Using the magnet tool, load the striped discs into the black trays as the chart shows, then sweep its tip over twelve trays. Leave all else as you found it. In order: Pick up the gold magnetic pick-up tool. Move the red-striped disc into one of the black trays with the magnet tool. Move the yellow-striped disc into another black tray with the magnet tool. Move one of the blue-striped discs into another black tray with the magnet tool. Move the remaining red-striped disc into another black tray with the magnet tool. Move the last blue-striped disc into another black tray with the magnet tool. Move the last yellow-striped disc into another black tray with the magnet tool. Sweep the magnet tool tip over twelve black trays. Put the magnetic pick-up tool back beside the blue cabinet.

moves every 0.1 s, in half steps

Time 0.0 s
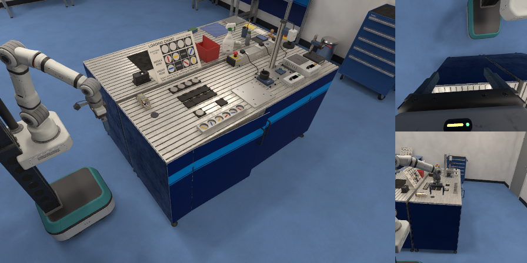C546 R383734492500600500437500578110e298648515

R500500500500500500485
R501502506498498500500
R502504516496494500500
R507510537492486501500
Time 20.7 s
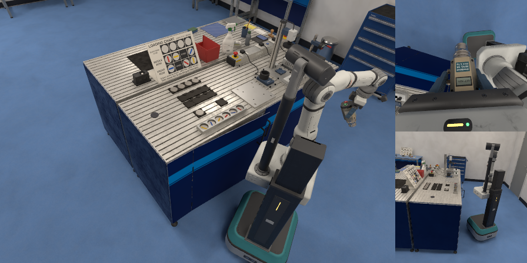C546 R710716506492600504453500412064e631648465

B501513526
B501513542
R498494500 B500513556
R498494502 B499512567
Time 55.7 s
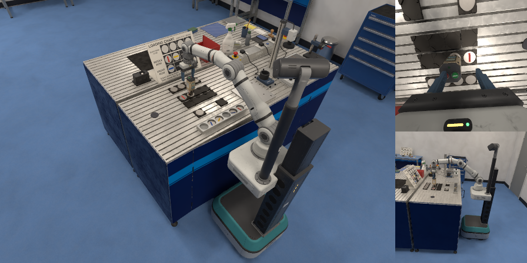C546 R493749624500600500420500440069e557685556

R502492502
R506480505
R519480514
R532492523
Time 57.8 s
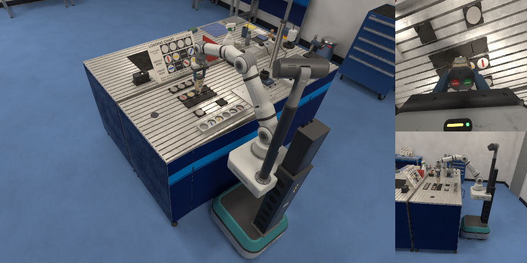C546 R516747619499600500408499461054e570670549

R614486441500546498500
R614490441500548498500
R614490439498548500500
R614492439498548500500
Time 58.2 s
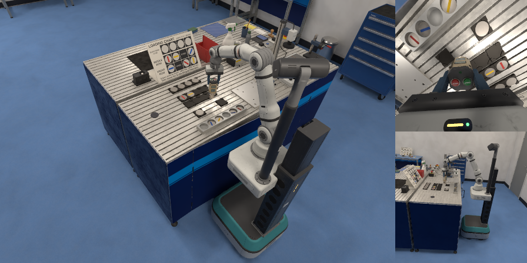C546 R539746606500600500400500494054e586656535

R614492439500546500500
R614492441500546500500
R614492441500546500500
R606492444498544500500
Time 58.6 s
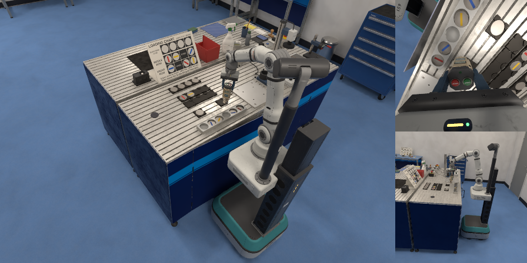C546 R563746593499600500404499527054e600649520

R595492449498540498500
R570492464500530498500
R546492478500518500500
R521492490500508500500
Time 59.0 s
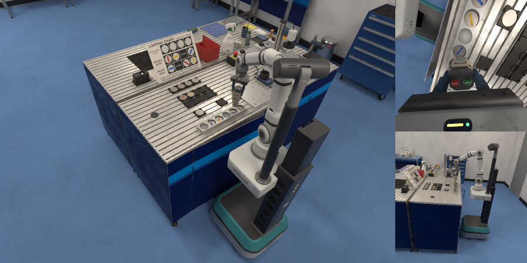C546 R576746586500600500411500545054e607646509

hold
R500494500
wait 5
R500494500
hold
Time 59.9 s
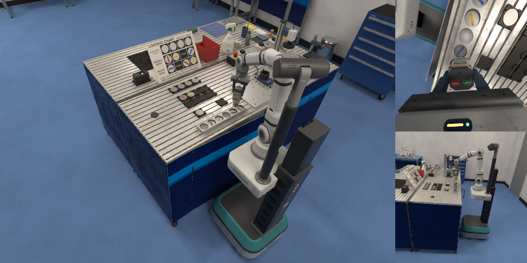C546 R576746586500600500411500545054e607646509

hold
R500494500
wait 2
R497498490
R490506479
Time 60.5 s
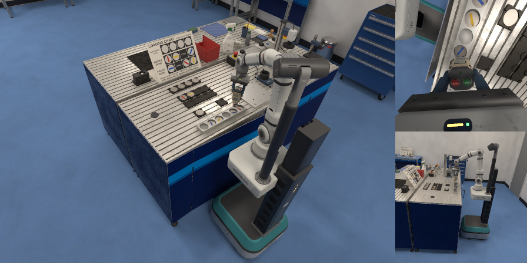C546 R576747585500600500411500545054e607646509

R485514468
R485520466
R488524475
R494526483
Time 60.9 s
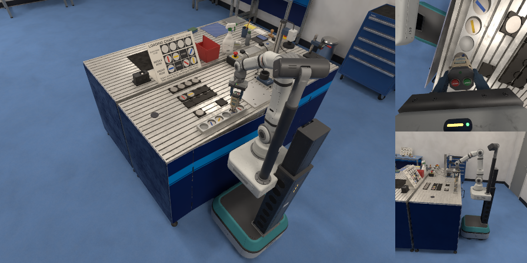C546 R573753580500600500411500545054e607646507

R497522494
R500522498500502500516
R500512498
hold
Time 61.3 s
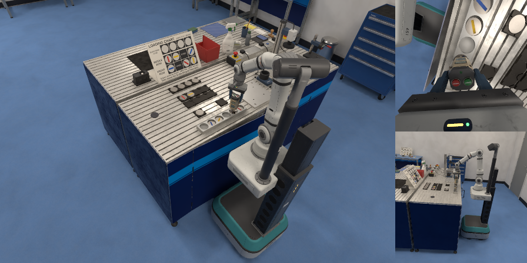C546 R572757579500600500411500546065e606646509

hold
R502498500
R502478500
R502454502
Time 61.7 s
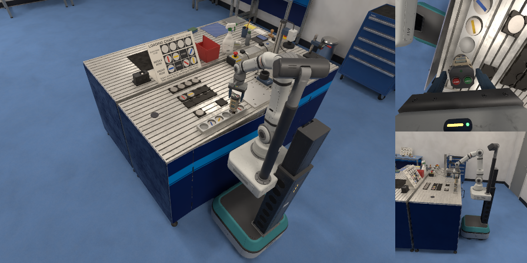C546 R573755579500600500411500546070e606646509

R508444497
R521450490
R527472487
R530496485
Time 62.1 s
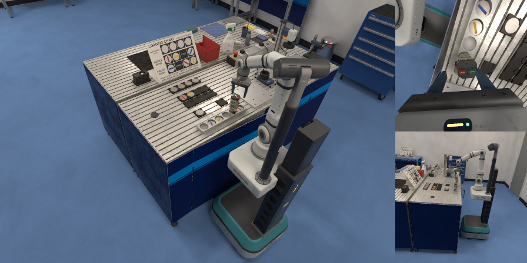C546 R577746577500600500411500546070e610646501

R521516490
R510522497
R502518500
hold
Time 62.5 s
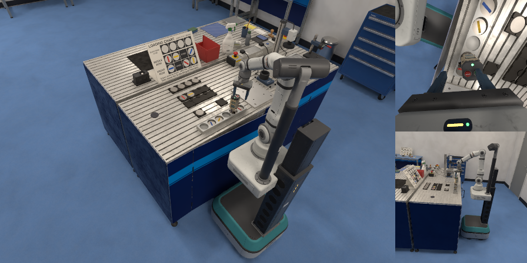C546 R579749576500600500411500546069e610645501

R498494500
R496480502
R481480510
R464492517
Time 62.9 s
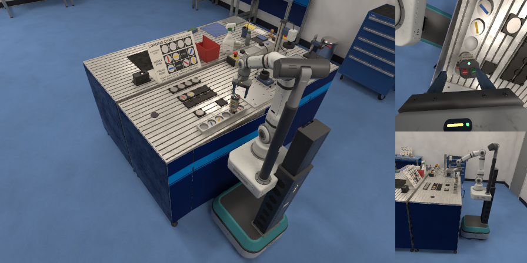C546 R576746577500600500411500546070e610646501

R466522517
R481546510
R496552502
R500544500500500500460
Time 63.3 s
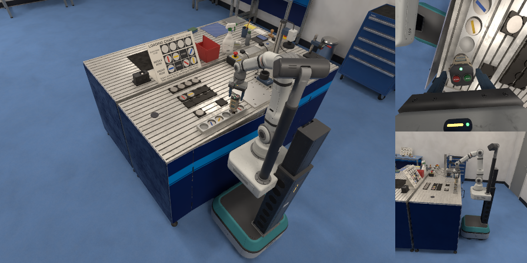C546 R573754579500600500411500546070e607646508

R500526500500500500460
R500510500500500500460
R500500500500500502460
R500498498500500500490
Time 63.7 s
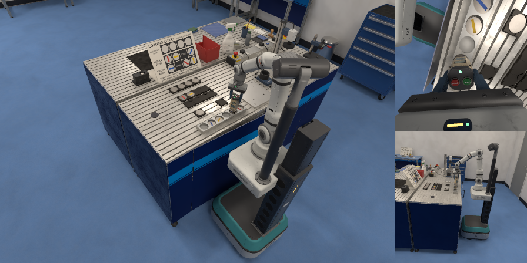C546 R573757579500600500411500546054e606646510

R500498500500500500490
R500498500500500500490
R502490500
R500478500
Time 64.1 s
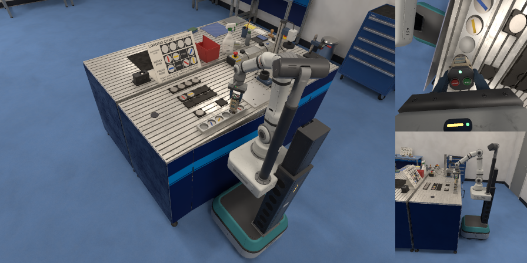C546 R573757579500600499411501546054e606646510

R498456502500498500500
R493436507502496502500
R483434527502488502500
R467450547502478500500
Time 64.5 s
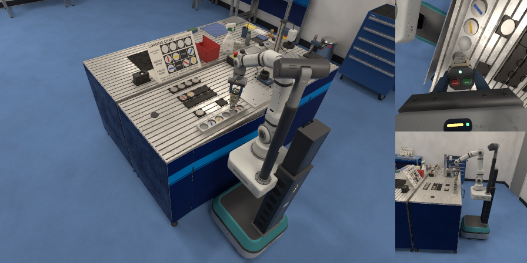C546 R570746583500600500409500541054e607646507

R449476575500466500500
R435492594500456500500
R427498608502450500500
R423498611502448500500
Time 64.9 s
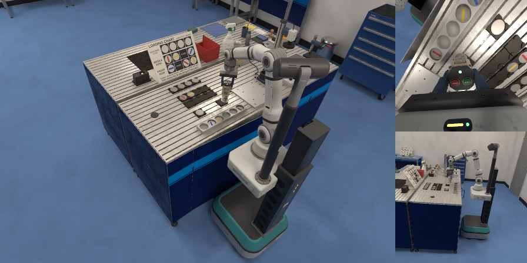C546 R557745603501600500400501510054e598650524

R421498611502448502500
R421496611502446502500
R423496611502446500500
R423496611502448500500
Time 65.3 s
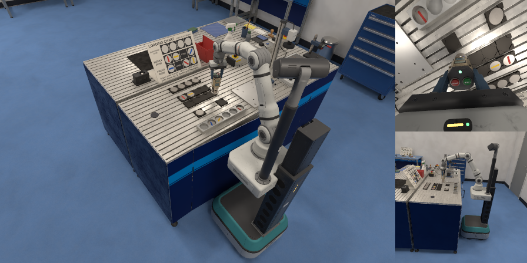C546 R543745623501600499403500476054e585661545

R425498607502450502500
R430498602502452502500
R446496581502462500500
R460498560502472500500
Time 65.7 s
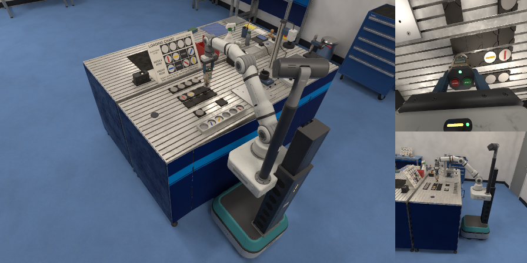C546 R528747646501600499417500444054e574680564

R477502532502484502500
R491508513502492502500
R500512502
R502514498
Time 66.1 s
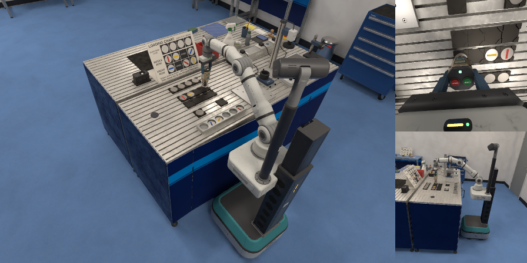C546 R526751649500600500421500439054e571687568

R500510498
R500504496
hold
R502494498
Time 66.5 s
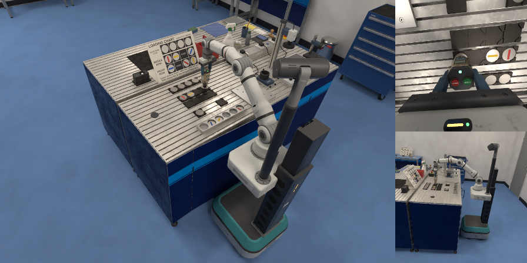C546 R526753649500600500420500439054e571687568

hold
hold
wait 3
R502490496
hold
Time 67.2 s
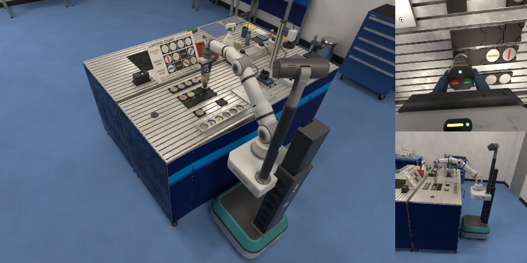C546 R526753649500600500420500439054e571687568

hold
hold
R500496498
R500500496
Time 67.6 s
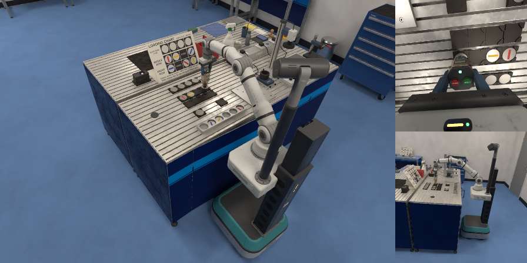C546 R526754649500600500420500439054e571687568

R500504496
R500504496
R502504498
R502504498
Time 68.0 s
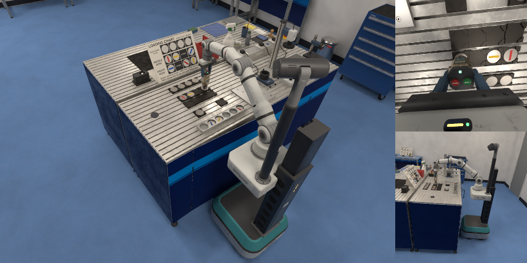C546 R525756649500600500420500439054e571687568

hold
hold
hold
R500500498500500500516
hold
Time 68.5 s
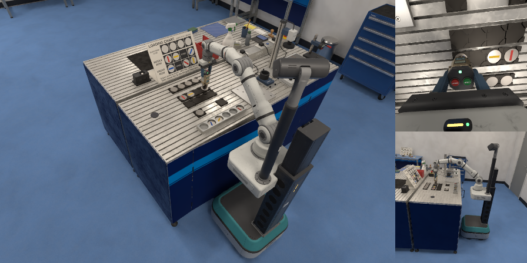C546 R526757649500600500420500439054e571687568

hold
hold
hold
hold
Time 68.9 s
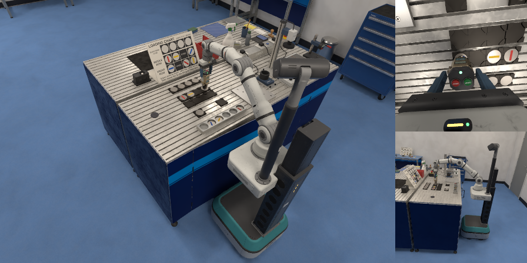C546 R526757649500600500420500439070e571687568

R502486500
R502458500
R494440495
R485444487
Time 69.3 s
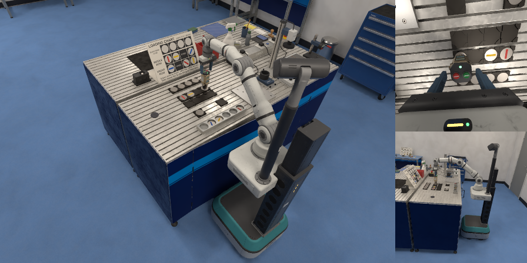C546 R525748648500600500420500440070e571686568

R478466482
R474490479
R480510482
R489520491
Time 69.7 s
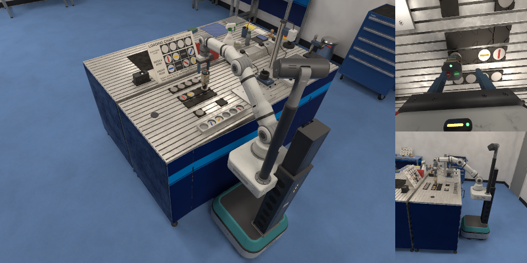C546 R520747644500600500420500440070e569685565

R498518498
R500512500
R502496500
R504480502
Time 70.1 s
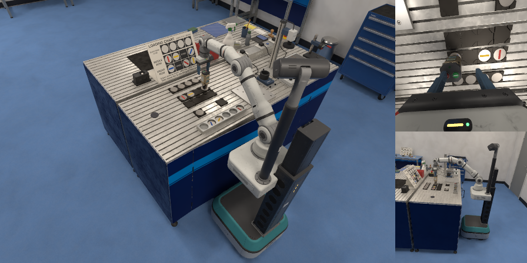C546 R520748644500600500420500439070e569685565

R513478511
R528486521
R532512523
R521540516
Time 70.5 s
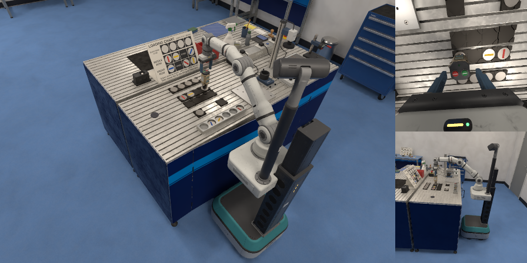C546 R525748648500600500420500440070e571686567

R508554505
R500546500
R500530500500500500460
R500512500500500500460
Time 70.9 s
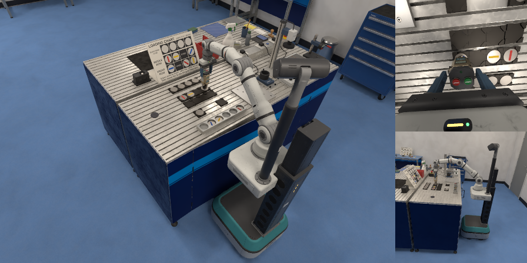C546 R526756649500600500420500439070e571687568

R500502500500500500460
R500498498500500500460
R500498500500500500460
R500500500500500500490
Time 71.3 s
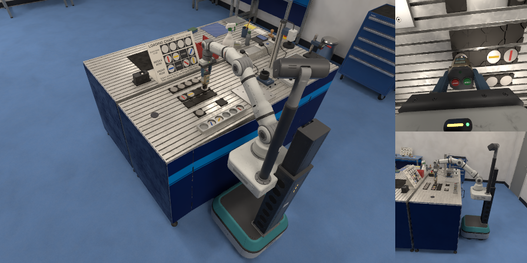C546 R526756649500600500420500439054e571687568

R502494498500500500490
R504482496502502500490
R517464486500506500500
R539442468500512500500
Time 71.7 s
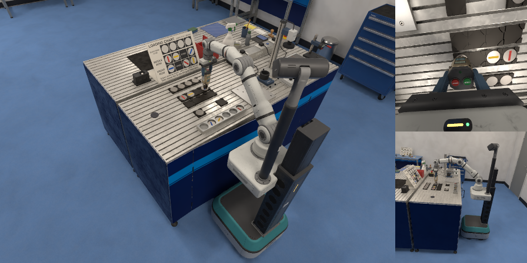C546 R528753647501600499419500442054e572685567

R563434446502520502500
R585450428502526500500
R598472417500532500500
R603488413498534500500
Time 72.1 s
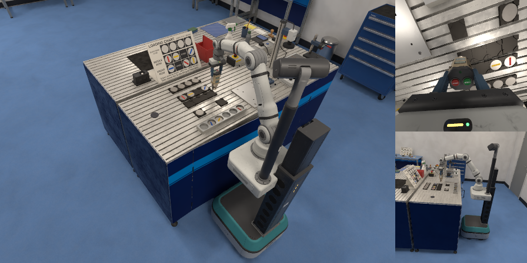C546 R545746632500600501409500459054e584667553

R605490414498534500500
R605492412498532500500
R603492413500532500500
R603492413500534500500
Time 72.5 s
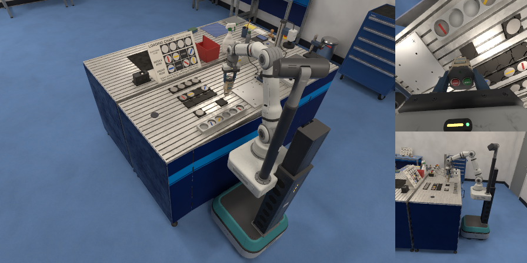C546 R564746616499600500402500479054e597654535

R598492417500532498500
R592492422498530498500
R574492439498524500500
R550492459500516500500
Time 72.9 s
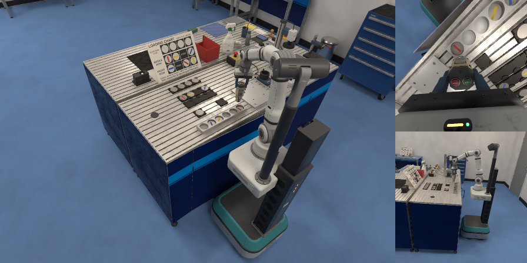C546 R584746599500600500400500501054e606648519

R528494479500508500500
R509494491500504500500
hold
hold
hold
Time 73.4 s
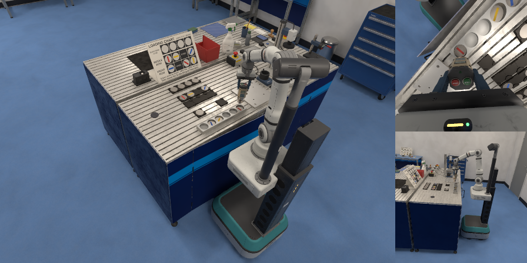C546 R586746597500600500400500504054e607647515

hold
hold
R500494502
hold
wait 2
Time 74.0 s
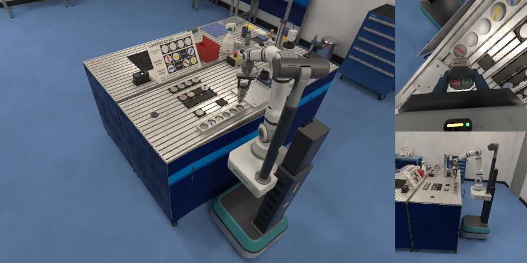C546 R586746597500600500400500504054e607647516

R501500486
R502508474
R501516464
R501520464
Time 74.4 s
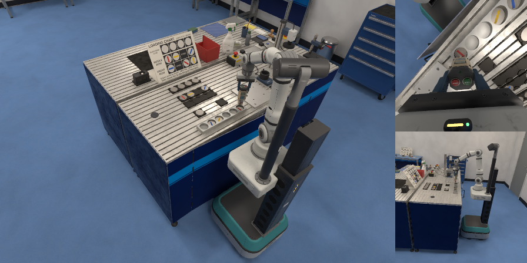C546 R586749593500600500400500504054e608647513

R500524474
R500524484
R501520494
R500520498500500500516
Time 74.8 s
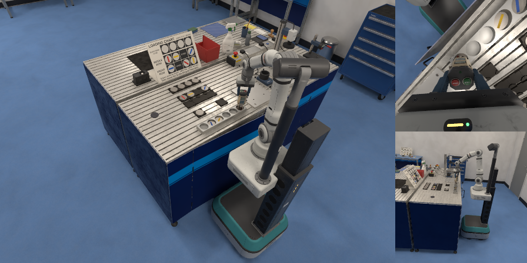C546 R586755589500600500400500504054e607647513

R500512498
hold
hold
R502496500
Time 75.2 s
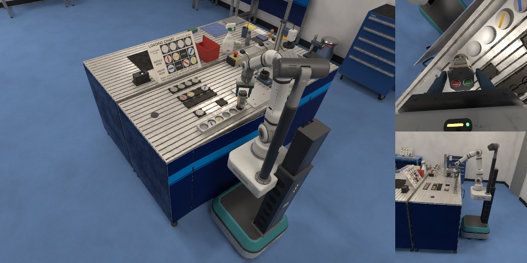C546 R586757589500600500400500504070e607647514

R502474502
R502452502
R512446501
R524454500
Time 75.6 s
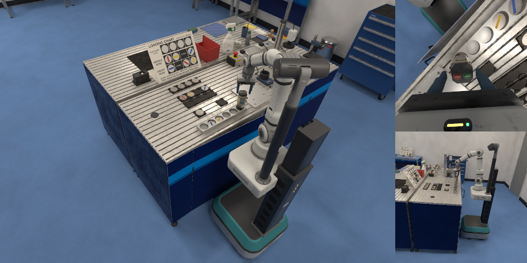C546 R587749589500600500400500504070e608646510

R532476499
R532500499
R522518498
R508522501
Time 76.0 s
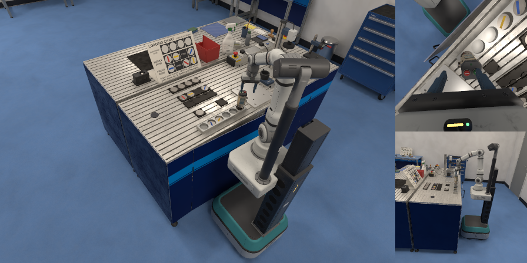C546 R593747589500600500400500504070e610646508

R500516500
R498504500
R498490500
R492480501
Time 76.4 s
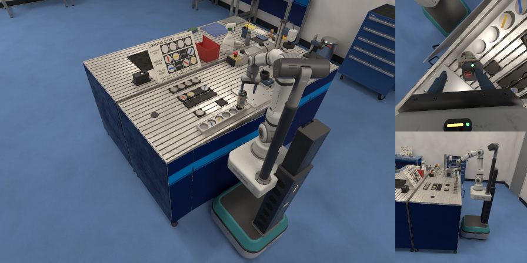C546 R593748589499600500400499504069e610646509

R474482500
R460496500
R466526501
R484550502
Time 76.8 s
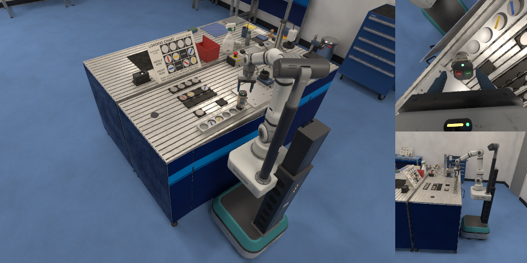C546 R586748589500600500400500504070e608646510

R496552502
R500540500500500500460
R500522498500500500460
R500508500500500500460
